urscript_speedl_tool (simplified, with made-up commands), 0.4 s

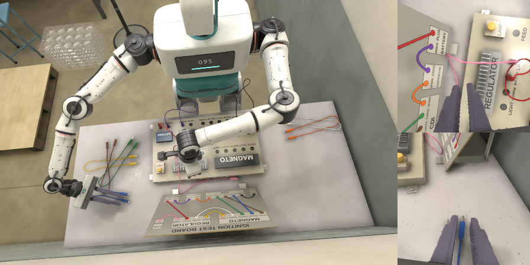R -432 969 75, 71 68 -18, -25 0 -97, 22. L -113 867 176, -11 99 -13, -36 8 93, 13. Base. Camera 1017, -8 93 36, 100 9 0

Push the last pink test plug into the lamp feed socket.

right: speedl(in_tool([0.000, 0.000, 0.000, 0.00, 0.00, 0.00]), a=5)
right: rq_move(211)
left: speedl(in_tool([-0.023, -0.068, 0.099, -0.23, -0.29, 0.36]), a=5)
left: rq_move(230)
set_base([0.000, 0.000, 0.000])
